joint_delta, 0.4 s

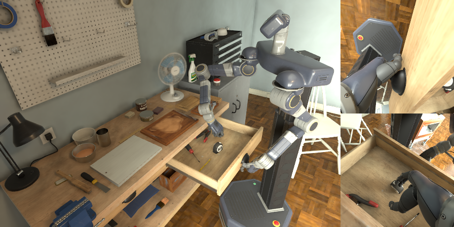R joints 26 76 -119 95 94 -74 -69, 305 -136 150, 10 -46 -88, -79 51 -35, 54, tips 15 13 124, 24 81 125, 6 82 125, -10 40 66, -21 39 60. L joints 20 -41 -2 92 42 -70 54, 144 32 25, 7 -98 -19, 1 -19 98, 0, tips 54 -89 73, 20 -32 107, 6 -36 107, -16 -134 108, -35 -118 92. Torso joints 663. Camera 663 1082 1057, -5 -86 -51, -99 10 -7

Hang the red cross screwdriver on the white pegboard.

R364466476339495403218499t500500500i500501500m500500501r500500499l500500500 L499498504503501496497500t500501500i501490501m498499495r500501500l500500500
